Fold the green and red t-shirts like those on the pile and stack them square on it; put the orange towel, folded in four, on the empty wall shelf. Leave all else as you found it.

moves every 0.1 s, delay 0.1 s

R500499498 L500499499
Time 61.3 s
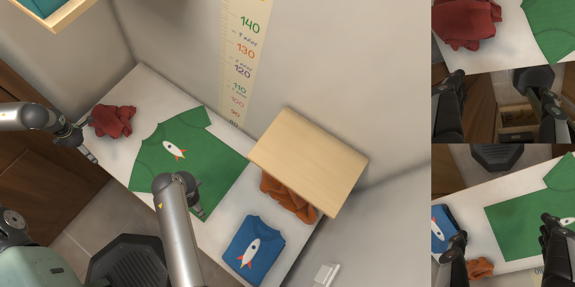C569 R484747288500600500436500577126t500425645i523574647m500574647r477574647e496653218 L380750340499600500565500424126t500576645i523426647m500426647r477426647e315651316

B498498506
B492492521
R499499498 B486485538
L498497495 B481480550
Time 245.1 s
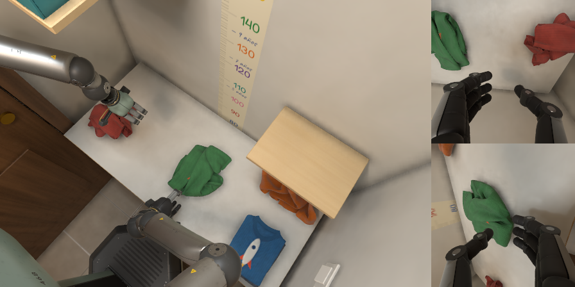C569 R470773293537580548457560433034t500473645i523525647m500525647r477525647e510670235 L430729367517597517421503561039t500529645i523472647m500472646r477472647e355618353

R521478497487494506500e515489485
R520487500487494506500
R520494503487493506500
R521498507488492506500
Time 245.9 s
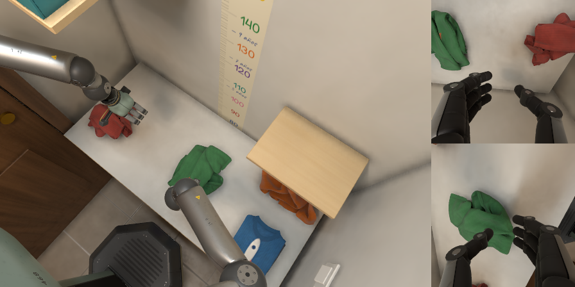C569 R488764296513597518466522408034t500473645i523525647m500525647r477525647e519660229 L430729367517597517421503561039t500529645i523472647m500472646r477472647e355618353

R527503520489492507500
R523504517491494505500
R516502512494496503500
R509501506497498502500
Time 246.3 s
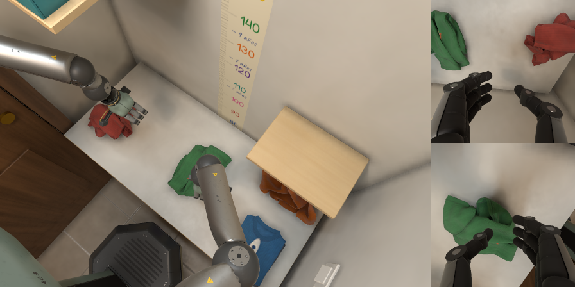C569 R500766304502600503475503403034t500473645i523525647m500525647r477525647e515657239 L430729367517597517421503561039t500529645i523472647m500472646r477472647e355618353

hold
hold
hold
hold
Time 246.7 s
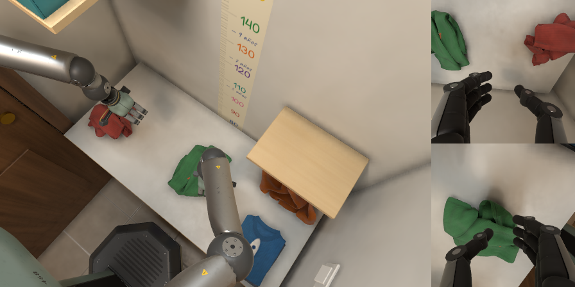C569 R502766305500600500477500403034t500473645i523525647m500525647r477525647e513657242 L430729367517597517421503561039t500529645i523472647m500472646r477472647e355618353

hold
hold
hold
hold
R500504500499498500500
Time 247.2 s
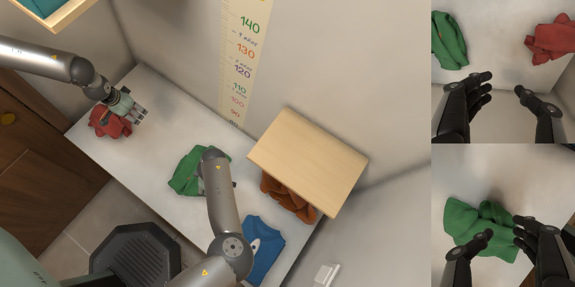C569 R502766305500600500477500403034t500473645i523525647m500525647r477525647e513657242 L430729367517597517421503561039t500529645i523472647m500472646r477472647e355618353

R501509502499496500500
R501514504499494500500
R502516506499493500500
R502518505499492500500
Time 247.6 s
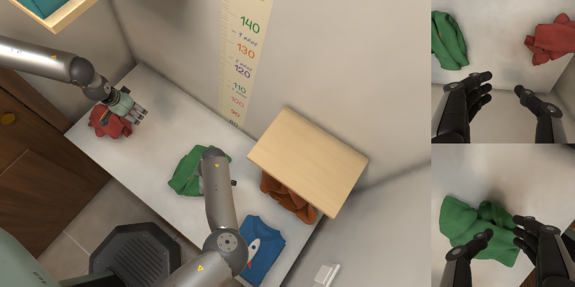C569 R503770307500600499482499402034t500473645i523525647m500525647r477525647e510659245 L430729367517597517421503561039t500529645i523472647m500472646r477472647e355618353

R502519503499492500500
R500519501499494500500
R500519499
R500519498500499500500
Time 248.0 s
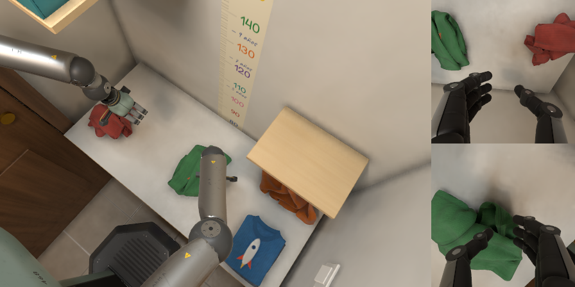C569 R503779309500600497494497400034t500473645i523525647m500525647r477525647e502663251 L430729367517597517421503561039t500529645i523472647m500472646r477472647e355618353

R500519498
R500515498
R499510498
R499504498
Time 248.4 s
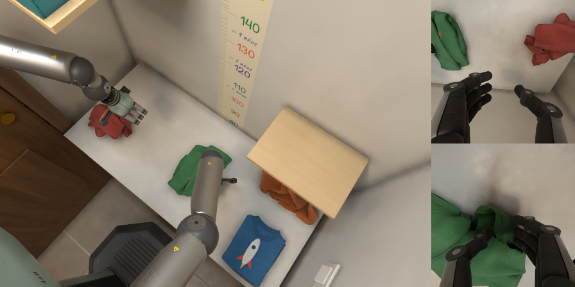C569 R503787309499600496495496400034t500473645i523525647m500525647r477525647e494669254 L430729367517597517421503561039t500529645i523472647m500472646r477472647e355618353

hold
R500499498
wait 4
Rt500501500r500499500
Rt500506498i500497499m500497499r500497499
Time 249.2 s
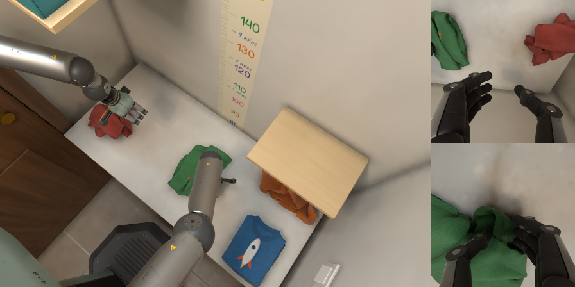C569 R503789309500600496494496400033t500473645i523525647m500525647r477525647e493670254 L430729367517597517421503561039t500529645i523472647m500472646r477472647e355618353

Rt500511497i500495499m500495499r500494499
Rt500513496i500493498m500493498r500493498
Rt500510497i500494499m500494499r500494499
Rt500508498i500495499m500495499r500495499
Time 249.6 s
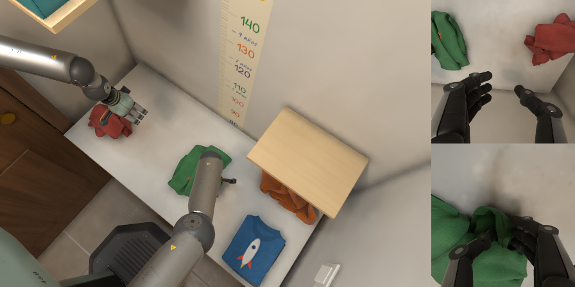C569 R503789309500600496494496400018t500483642i523520645m500520645r477519645e493670254 L430729367517597517421503561039t500529645i523472647m500472646r477472647e355618353

Ri500495500m500495500r500495500
Rt500504500
Rt500504500i500496500m500496500r500496500
Rt500504499i500496499m500496499r500496499
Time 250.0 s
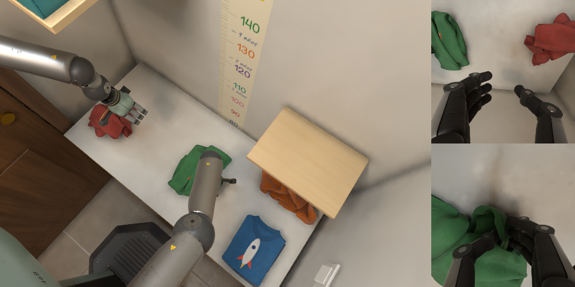C569 R503789309500600496494496400007t500490641i523514645m500514645r477514645e493670254 L430729367517597517421503561039t500529645i523472647m500472646r477472647e355618353

Rt500504499i500496499m500496499r500496499
Rt500504499m500496499r500496499
Ri500497500m500497500
Rm500497500
Rt500503499i500498500r500498500
Ri500498500m500496499
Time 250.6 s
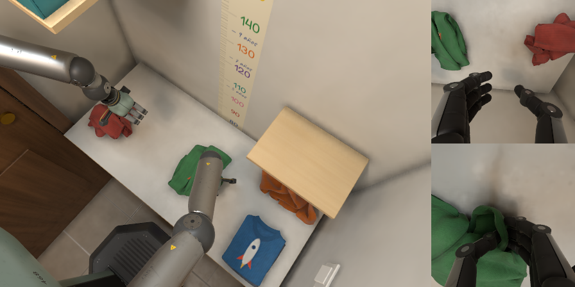C569 R503789309500600496494496400001t500493641i523509644m500512645r477509644e493670254 L430729367517597517421503561039t500529645i523472647m500472646r477472647e355618353

Rt500504499r500498500
hold
Ri500499500m500495499
Rt500504499i500498500r500499500
Rt500505499r500498500
Rm500494499
Ri500498500
R500498497t500506498m500492498r500498500
Ri500498500
R499499497t500507497r500498500
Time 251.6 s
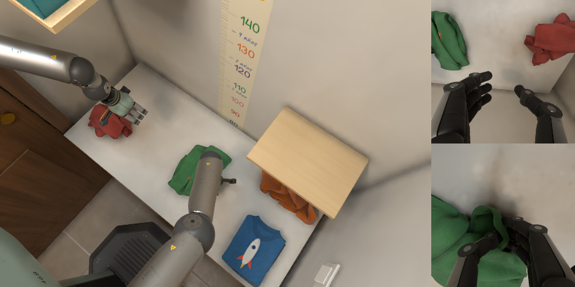C569 R503789309500600496494496400000t500494642i523506645m500512647r477505644e493670254 L430729367517597517421503561039t500529645i523472647m500472646r477472647e355618353

Ri500498500
Ri500498499m500491497r500498499
hold
R500497498t500507497
R501492497r500499500
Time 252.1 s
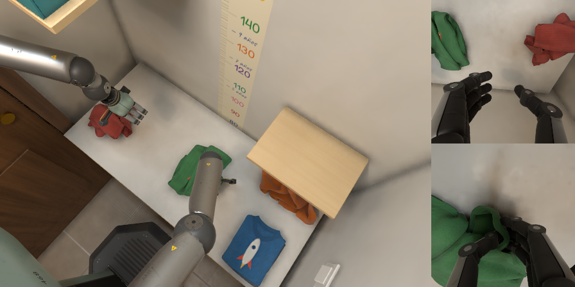C569 R503789309500600496494496400000t500494643i523504644m500512647r477503644e493670254 L430729367517597517421503561039t500529645i523472647m500472646r477472647e355618353

R503487495
R504481493
R504477493m500490497
R504476493
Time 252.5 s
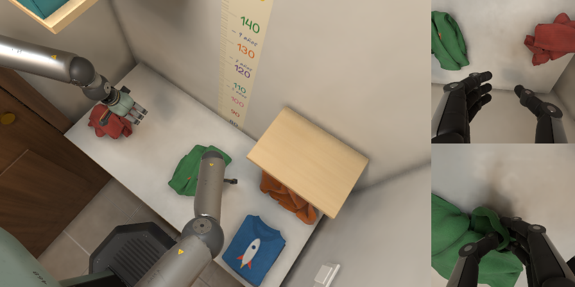C569 R504784308500600496494496400000t500495643i523503644m500512647r477503644e499666251 L430729367517597517421503561039t500529645i523472647m500472646r477472647e355618353

R503476492500501500500
R502477492501505500500t500508496i500499500
R501476492502508500500
R501477492502509500500
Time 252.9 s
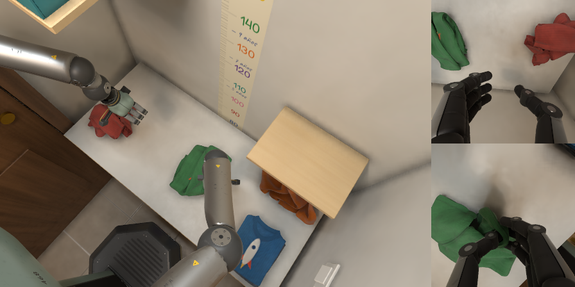C569 R506774305500600497491497400000t500494643i523503644m500512647r477502644e509660245 L430729367517597517421503561039t500529645i523472647m500472646r477472647e355618353

R501479493501508500500r500499500
R500483494501506500500
R499488495501504500500
hold
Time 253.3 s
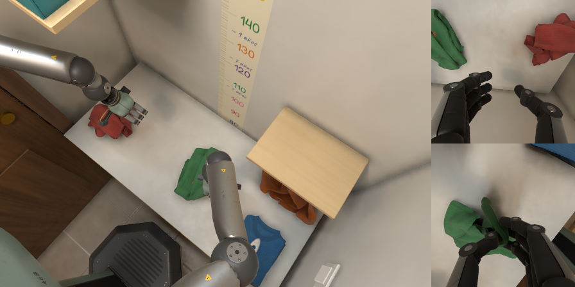C569 R506765302500600500480500402000t500495643i523503644m500512647r477502644e515656239 L430729367517597517421503561039t500529645i523472647m500472646r477472647e355618353

R500498499500501500500
hold
hold
hold
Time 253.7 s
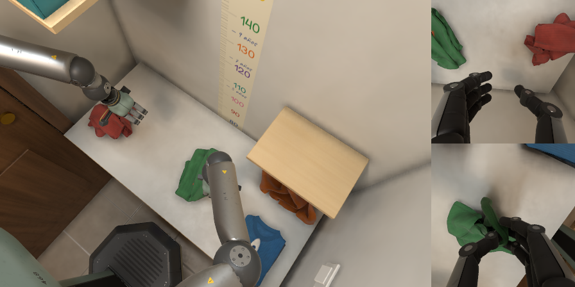C569 R506764302500600500477500403000t500495643i523503644m500512647r477502644e516655238 L430729367517597517421503561039t500529645i523472647m500472646r477472647e355618353

hold
R499499499
L500499499
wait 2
R498495499501504500500 L500499497500502500500
R497490499501508500500 L500499496501504500500e500506501
R496484499501512500500 L500499495502506501500e500508501
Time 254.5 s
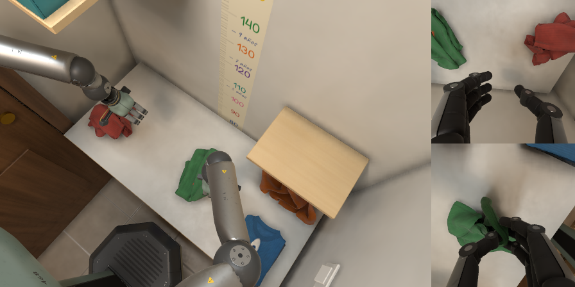C569 R505763302500600501475501403000t500495643i523503644m500512647r477502644e516655238 L430729367517597517421503562039t500529645i523472647m500472646r477472647e355618353

R494479499501516500500 L500499495502507501500e501505500
R493478498501518500500 L501499494502508501500e502503500
R494478499502518500500 L502498494502508501500e504500500
R494478499502517500500 L502499493502508501500
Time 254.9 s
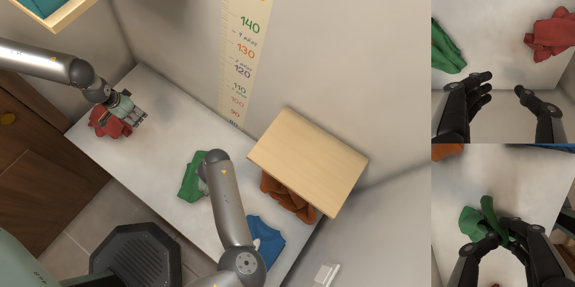C569 R503755302501600502454502411000t500495643i523503644m500512647r477502644e519653235 L431729365518597518428500570039t500529645i523472647m500472646r477472647e354620353

R494479499501517500500 L501500493502508500500
R494478499501518500500e503488502 L501499494502508500500
R493479499502518500500e504482503 L501498495502508501500
R494478499502518500500e503482504 L501498494502508501500
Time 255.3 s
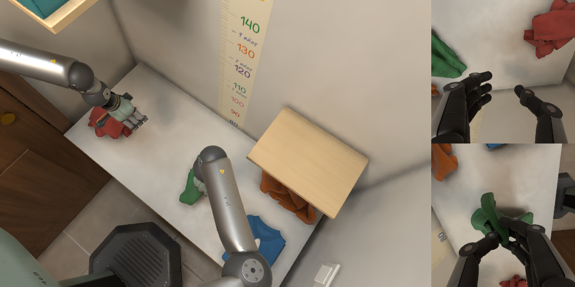C569 R501746302502600504432505427000t500495643i523503644m500512647r477502644e521650234 L431729362519596518437498578039t500529645i523472647m500472646r477472647e354619353

R494478499501517500500e502482504 L501499493502508501500
R494478499501518500500e501481506 L502499493502508501500
R494479499501518500500e501480505 L502498494502508501500
R494478499502518500500e501480504 L501499494501508500500
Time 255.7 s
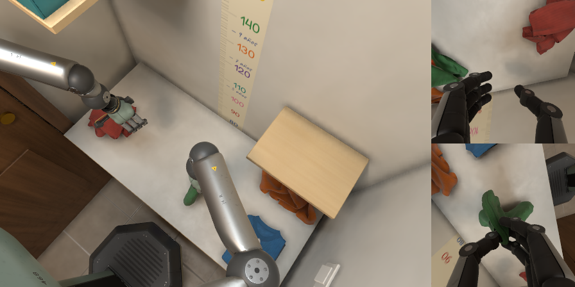C569 R498737303504600506415507448000t500495643i523503644m500512647r477502644e523641235 L432729360520596519448494585039t500529645i523472647m500472646r477472647e356618353

R494478499502518500500e501481503 L501499494501508500500e499505501
R494479498502517501500e500481504 L501499493501508500500e499509501
R493480499502517501500e501480502 L502498493501508500500e498508501
R494479499503518501500e500480500 L502498494501508500500e498502500
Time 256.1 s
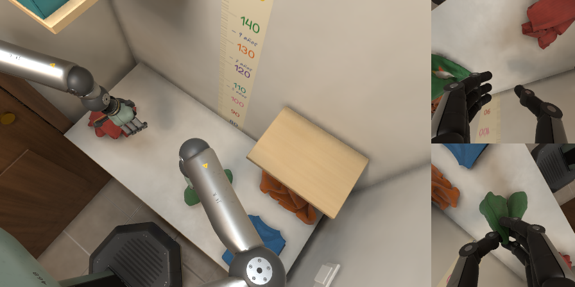C569 R496728303506600508404508473000t500495643i523503644m500512647r477502644e523633236 L433729358522596518459493591039t500529645i523472647m500472646r477472647e355620353

R494479499503518502500e500479501 L502498494501508499500e502500500
R495479499503517502500e498478502 L502498494501508499500
R494479499503517501500e497480503 L502497493501508500500
R493478499503518501500e499484500 L502497493501508500500
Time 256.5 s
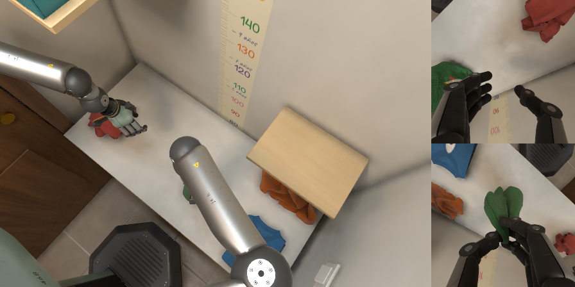C569 R494719303506599511400506500000t500495642i523503644m500512647r477502644e523623236 L434728356524596516470492595039t500529645i523472647m500472646r477472647e354620353

R494479499503518501500e497484502 L503498493500508499500
R495479499503517501500e496480502 L503498494500508499500
R494479499502517501500e495479503 L502497494501508500500
R494478499503518502500e494478502 L502497493501508500500
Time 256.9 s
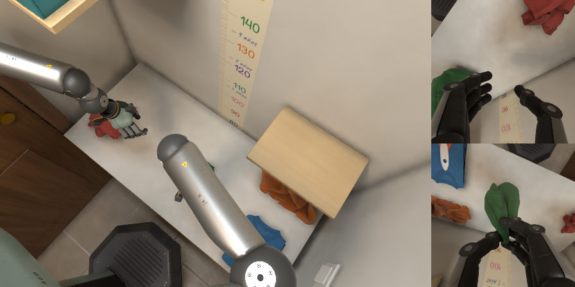C569 R491710303509599514404505527000t500496642i523503644m500512647r477502644e522615236 L436728353527595513482491598039t500529645i523472647m500472646r477472647e353619353

R495479498503518502500e496483500 L502497493501508500500
R496479498503518501500e495482500 L502497493501508500500
R496479498503517501500e493478501 L502497493501508499500
R496479499503517501500e492477501 L502498493500508499500
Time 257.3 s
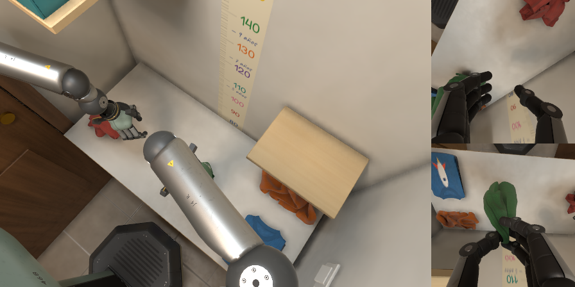C569 R489700303511598516415501552000t500496642i523503644m500512648r477502644e520605236 L437727351528595511494490599039t500529645i523472647m500472646r477472647e353619353

R496479499503517502500e491477500 L502498493500508500500
R496480498503517502500m500489496e494483498 L501498493501508500500
R497478498504517502500e495484496 L502497493501507499500
R497479498504517503500e494482495 L502498492501507498500
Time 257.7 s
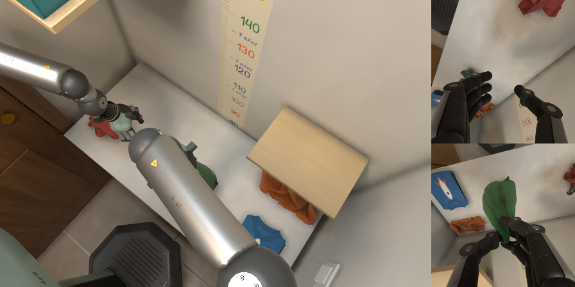C569 R487691303513598517431496573000t500496642i523503644m500512648r477502644e517596235 L438726348530595508507489599039t500529645i523472647m500472646r477472647e353618353

R497478498504518503500e495484494 L502498492501507498500
R497479498504517503500e497489495 L501497492501507499500
R497479498504517503500e496486494 L501497492501507499500
R498478498504517503500e493482494 L502498492501508499500
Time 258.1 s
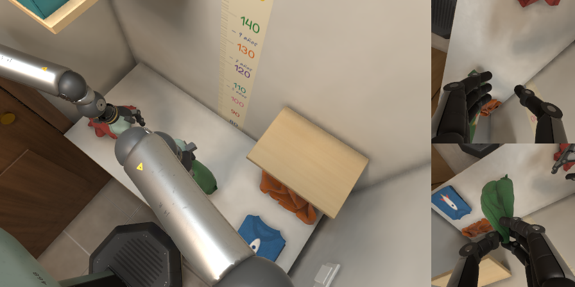C569 R486682303514597520453489588000t500496642i523503644m500512648r477502644e515589232 L439725345533594506517488598039t500529645i523472647m500472646r477472647e352618353

R498478498504517503500e493485495 L502498492500508499500
R497479498504517502500 L502497492500507499500
R497479498504517502500 L501497492501507499500
R498479498504517503500e493487495 L501498491501507498500
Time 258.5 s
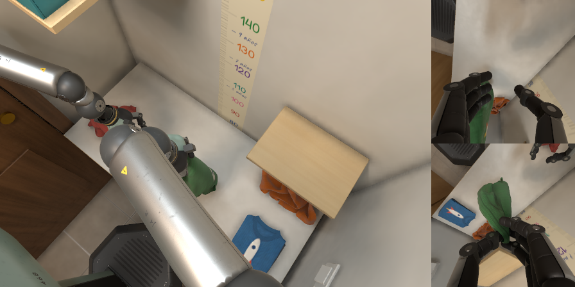C569 R485673303516596522478482596000t500496642i523503644m500512648r477502644e513582229 L440725342535594503528487595039t500529645i523472647m500472646r477472647e352618353

R499478498504518503500e490482493 L501498491501507498500e496507500
R498478498504517502500e491485494 L501497491501507499500e497509501
R497479498504517502500e494490496 L501497492501507499500e498508501
R498483498503514502500e497494497 L501498493500506499500
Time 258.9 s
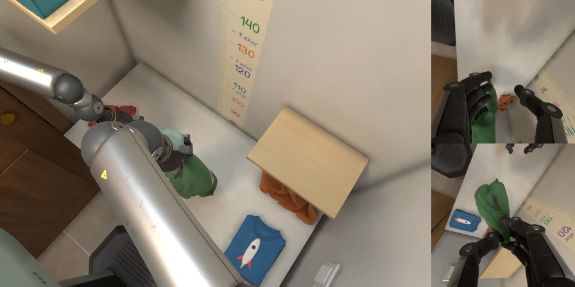C569 R484664303518596524504475597000t500496642i523503644m500512648r477502644e510575226 L440724339537593500538485591039t500529645i523472647m500472646r477472647e350619353

R500488498502509502500e498496498 L501499494500504499500
R500494499501505501500
L500499498500501500500
hold
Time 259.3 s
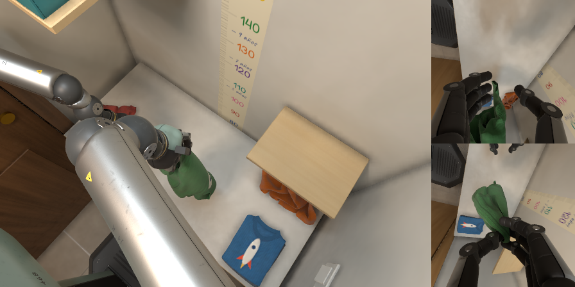C569 R484659303519595524520472594000t500496642i523503644m500512648r477502644e508573225 L441724337538593498543484589039t500529645i523472647m500472646r477472647e349620353

hold
hold
hold
R500499498
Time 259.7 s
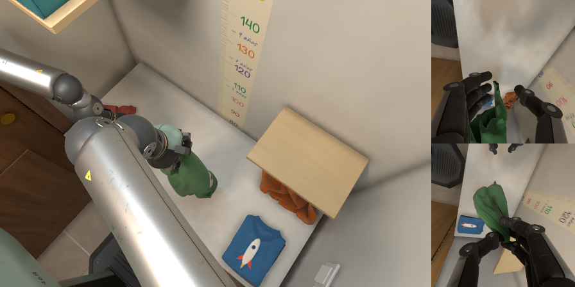C569 R484659303519595524520472594000t500496642i523503644m500512648r477502644e508573225 L441724337538593498544484588039t500529645i523472647m500472646r477472647e349620353

R500499498501500500500
hold
hold
hold
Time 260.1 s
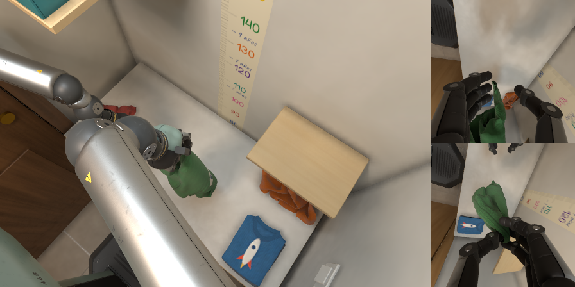C569 R484659303519595525520472594000t500496642i523503644m500512648r477502644e508573225 L441724337538593498544484588039t500529645i523472647m500472646r477472647e349620353

hold
hold
hold
hold
hold
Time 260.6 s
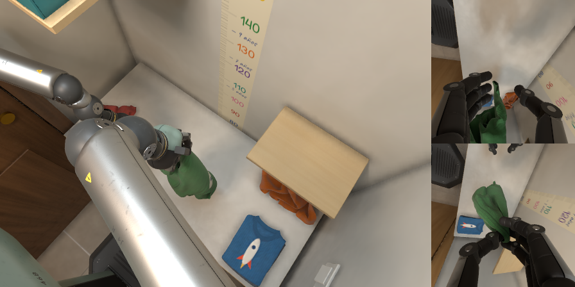C569 R484659303519595525520472594000t500496642i523503644m500512648r477502644e508573225 L441724337538593498544484588039t500529645i523472647m500472646r477472647e349620353

hold
hold
hold
hold
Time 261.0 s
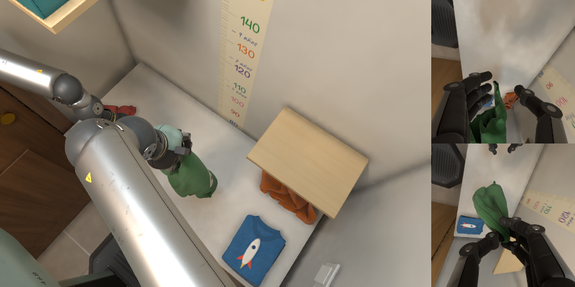C569 R484659303519595525520472594000t500496642i523503644m500512648r477502644e508573225 L441724337538593498544484588039t500529645i523472647m500472646r477472647e349620353

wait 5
R519519524
R531531539
R497497495e499498498
R457455444e493469464
